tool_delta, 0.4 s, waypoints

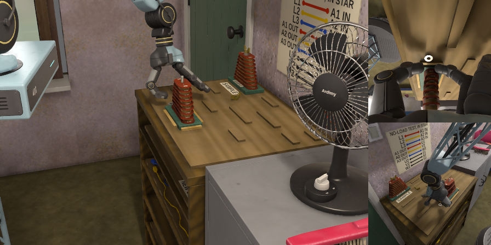R -52 595 1492, 11 97 -23, 95 -4 30, 23, tips 0 -24 158, 30 122 159, 0 22 160, -30 122 159. Camera 642, -1 42 91, 100 1 0

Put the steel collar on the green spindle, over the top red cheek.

R506499525t500500500i500503497m500501500r500503497
